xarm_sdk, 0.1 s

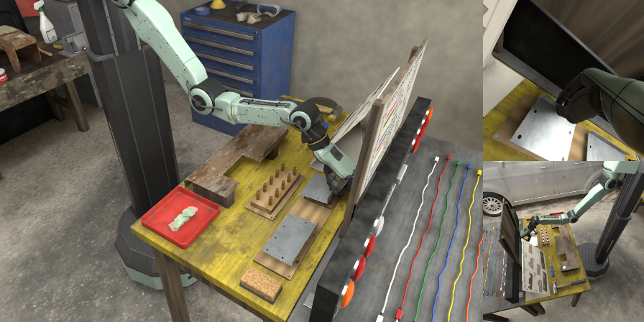R 749 291 869, -1 0 -100, 94 34 -1, 0, tips 20 49 148, 31 64 149, 8 64 149, -14 51 67. Base. Camera 1221 -414 1628, -63 46 -63, 60 80 -1
arm.set_servo_cartesian([749.5, 290.6, 869.1, -179.3, -0.1, 110.1])
arm.set_gripper_position(0)
arm.move_thumb(19.8, 49.2, 147.7)
arm.move_index(31.0, 64.3, 149.3)
arm.move_middle(8.1, 64.3, 149.0)
arm.move_ring(-13.7, 51.3, 67.2)
base.move(0.0, 0.0, 0.0)

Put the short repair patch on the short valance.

arm.set_servo_cartesian([735.2, 285.5, 910.0, -175.3, 0.1, 110.1])
arm.set_gripper_position(4)
arm.move_thumb(22.6, 72.2, 137.5)
arm.move_index(28.4, 53.3, 144.9)
arm.move_middle(7.0, 53.4, 143.6)
arm.move_ring(-13.7, 50.5, 67.7)
